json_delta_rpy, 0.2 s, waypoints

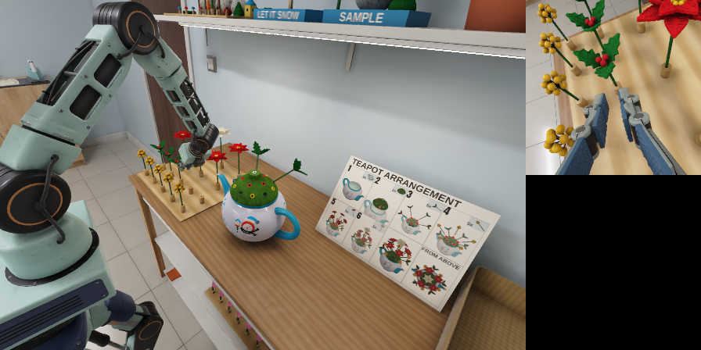R 446 365 139, -5 69 -72, 100 0 -6, 17. Base. Camera 136 -513 666, 54 65 -53, 78 -62 4

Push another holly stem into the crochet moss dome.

{"arm": {"position": {"x": -0.2, "y": 32.0, "z": -25.0}, "rotation": {"roll": 5.0, "pitch": -2.4, "yaw": 3.1}}, "base": {"forward": 0.0, "left": -0.3, "turn_left": 0.0}}
